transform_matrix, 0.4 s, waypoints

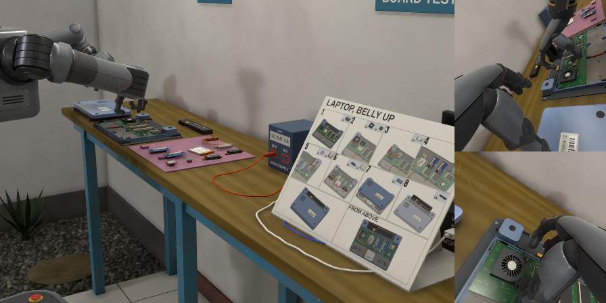R 567 117 44, 2 11 -99, 96 -28 -2, 29, tips 17 15 108, 27 78 110, 6 43 75, -13 40 67. L 590 320 123, 11 -24 -96, -38 89 -26, 96, tips 17 13 122, 29 -106 123, 6 -107 125, -18 -107 121. Base. Camera -519 -1682 490, 63 73 -27, 76 -65 0
right matrix: 0.281 0.960 0.015 0.567 0.953 -0.281 0.114 0.117 0.114 -0.017 -0.993 0.044; gripper: 0.029; thumb: 0.017 0.015 0.108; index: 0.027 0.078 0.110; middle: 0.006 0.043 0.075; ring: -0.013 0.040 0.067
left matrix: -0.918 -0.380 0.111 0.590 -0.396 0.887 -0.238 0.320 -0.008 -0.262 -0.965 0.123; gripper: 0.096; thumb: 0.017 0.013 0.122; index: 0.029 -0.106 0.123; middle: 0.006 -0.107 0.125; ring: -0.018 -0.107 0.121
base: 0.000 0.000 0.000

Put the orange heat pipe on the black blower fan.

right matrix: 0.009 1.000 -0.016 0.577 0.996 -0.008 0.085 0.024 0.085 -0.017 -0.996 0.066; gripper: 0.022; thumb: 0.017 0.019 0.107; index: 0.027 0.073 0.109; middle: 0.006 0.044 0.074; ring: -0.013 0.040 0.066
left matrix: -0.918 -0.382 0.112 0.590 -0.398 0.886 -0.237 0.319 -0.008 -0.262 -0.965 0.124
